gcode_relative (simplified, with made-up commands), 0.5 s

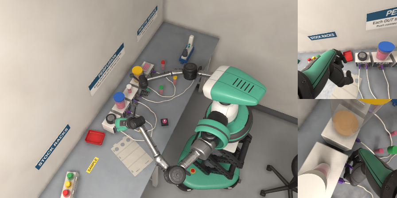R 640 2 35, 17 50 -85, -8 -85 -51, 2, tips 15 35 106, 18 59 108, 6 45 63, -11 43 56, -22 42 51. L 550 341 262, 16 -33 -93, -91 -42 0, 16, tips 17 -25 107, 17 -69 108, 6 -44 74, -10 -40 66, -21 -39 60. Base. Camera 53 883 1594, 28 -48 -83, -89 -46 -3

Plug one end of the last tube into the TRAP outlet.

T1 G91 G1 X10.2 Y0.6 Z0.4 A-2.4 B0.4 C-0.5 S0.0
T1 M100 (thumb) -2.2 -0.8 2.6
T1 M100 (index) 0.1 -0.5 -2.2
T2 G91 G1 X0.0 Y0.0 Z0.0 A0.0 B0.0 C0.0 S16.0
M100 (base) -0.3 -0.1 0.0
